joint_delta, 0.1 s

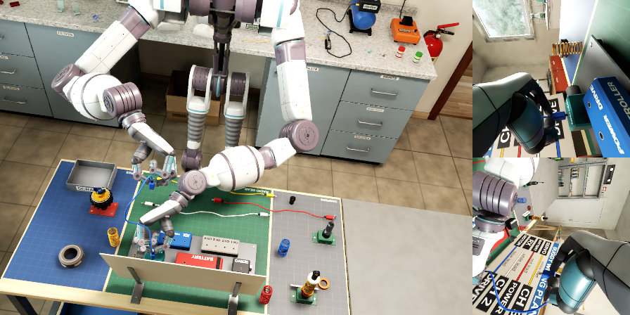R joints 61 37 -37 109 57 -59 -60, 783 -96 357, 82 -1 -57, 0 100 0, 2, tips 23 41 133, 27 71 136, 9 55 85. L joints 57 19 -65 85 -7 -32 -6, 849 -92 99, 87 15 -47, -25 95 -16, 0, tips 24 -44 134, 27 -71 136, 9 -54 91. Torso joints 549. Base. Camera 1475 116 1293, -67 0 -74, -10 99 10

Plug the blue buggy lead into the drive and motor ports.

R501500500499500500499498t501502499i500498499m500500500 L499498501495498504500500t503483491i504518490m500500496 B500500500
